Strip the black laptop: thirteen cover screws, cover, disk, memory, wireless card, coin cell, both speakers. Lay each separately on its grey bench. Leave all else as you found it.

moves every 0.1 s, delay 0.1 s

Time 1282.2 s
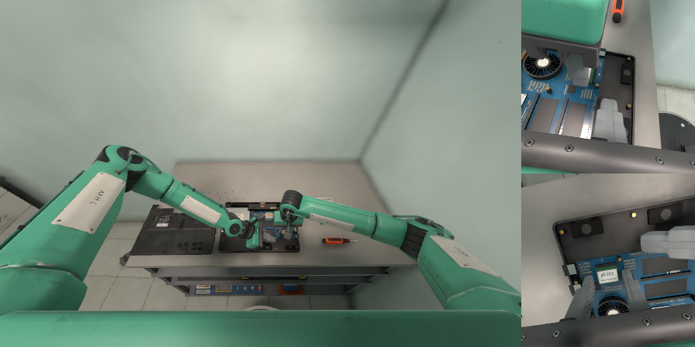C546 R528680339500600501400500498037e612614300 L515680326575566501501500400000e410576327 E500546

R500505499 L501507499
L500507498
L499508497
L499508498
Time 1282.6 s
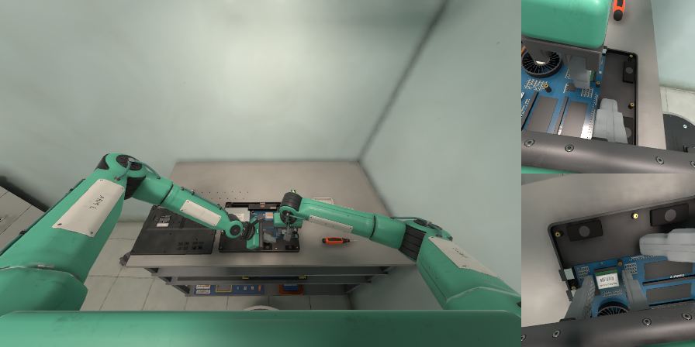C546 R528681340500600501400500499037e611614300 L516681327576565501501501400000e409579326 E500546

R501501500500500500495
hold
hold
R501501500499500499495
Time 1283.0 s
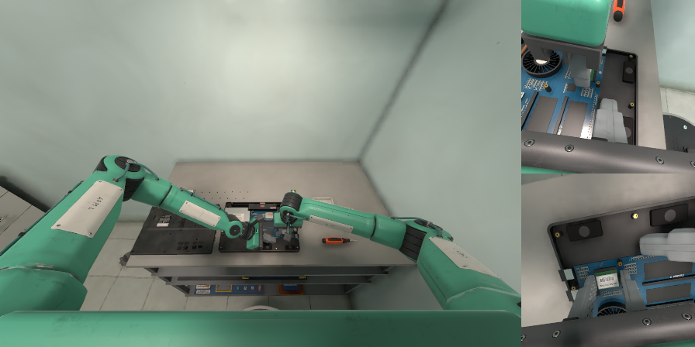C546 R528681340499600501400499499032e612614300 L516681327576565501501501400000e408580326 E500546

hold
R500501500500500500495
hold
R500501500500500500495
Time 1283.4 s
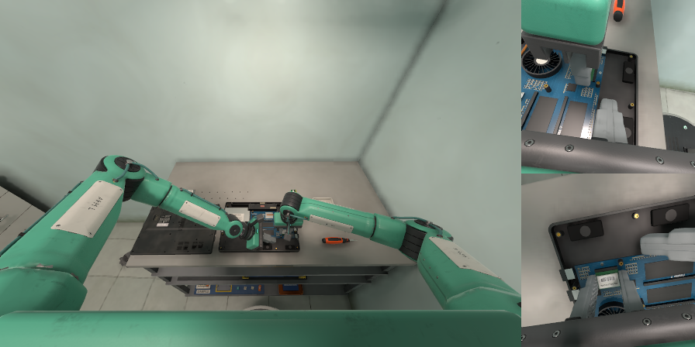C546 R528681340499600501400499499028e612614300 L516681327576565501501501400000e408580326 E500546

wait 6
R500500500
R500499500 L499509498
R500497500
R500494500 L498510497
R500492500 L498511497
R500489500 L498512496
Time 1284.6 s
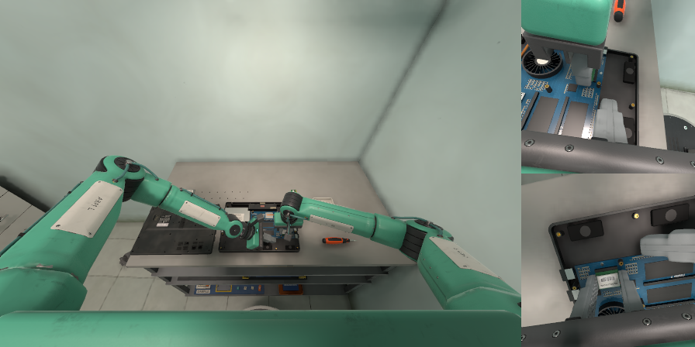C546 R528681339499600501400499499028e612613300 L516681327577564501501501400000e407580325 E500546

R500490499
R500490500
R499487500 L498511498
R499484500 L498510498
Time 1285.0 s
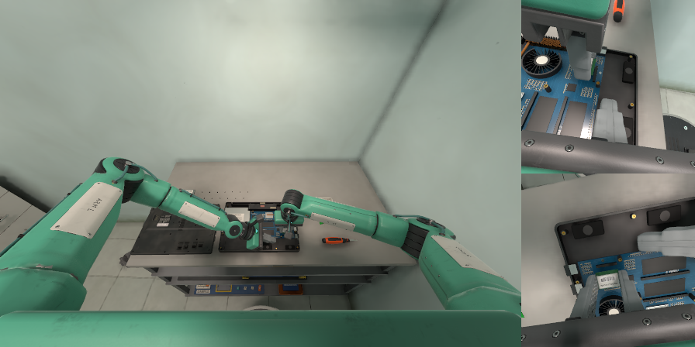C546 R528676340499600501400499499028e613612302 L516681327577564501501501400000e407581325 E500546

R500487500 L499507497
R500491500 L499505497
R500495499 L499504498
L499503498
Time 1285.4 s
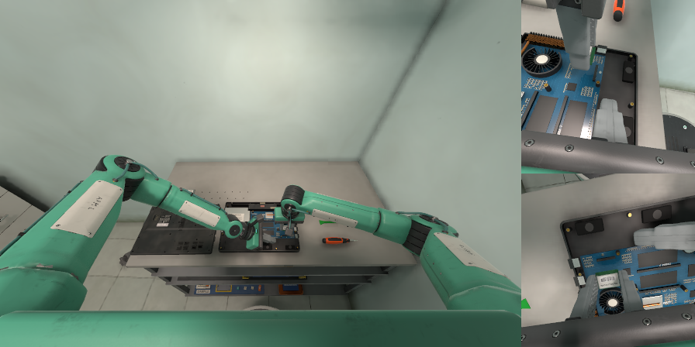C546 R528671339499600501400499499028e613610302 L516681327576565501501500400000e408579326 E500546

hold
L500502498
hold
hold
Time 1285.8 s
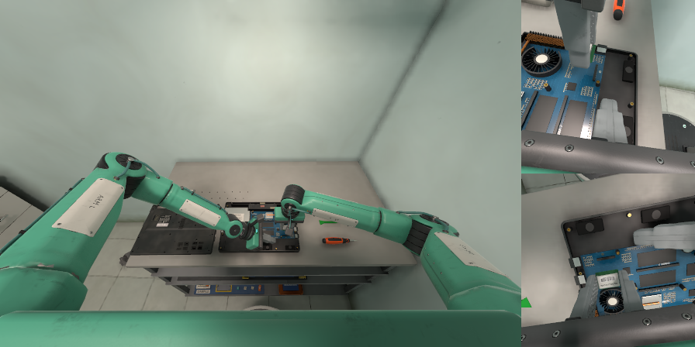C546 R528671339499600501400499499028e613610302 L516681327576565501501500400000e409578326 E500546

R500500507 L499497498
R501500516 L497491498
R501499531e489497509 L492479500
R502499543e484496514 L483472502
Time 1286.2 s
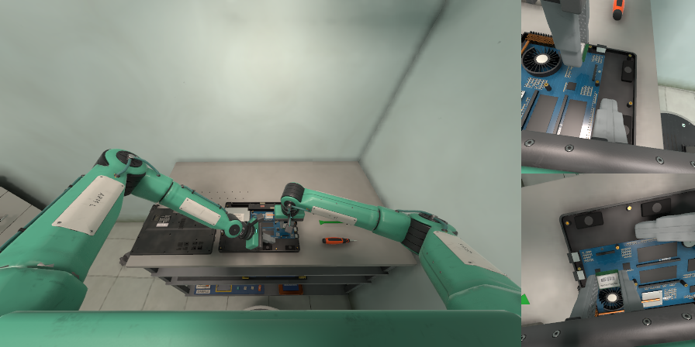C546 R528671344499600501400499498028e611609304 L515679326575566501501500400000e409572327 E500546

R502499550e480493518 L470475504
R502499554e477492520 L459483505
R502499554e474491520 L452496506
R502501552e471492520 L450505506
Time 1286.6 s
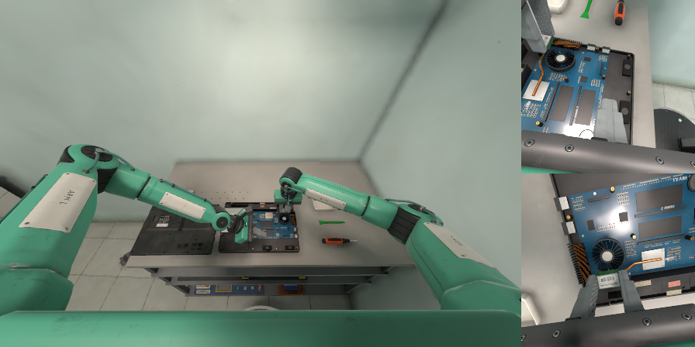C546 R529671366499600500400499498028e602606311 L501670329575566501501500400000e385576315 E500546

R502510547 L460507504
R503519540 L476505502
R504526529 L491502501
R503527519
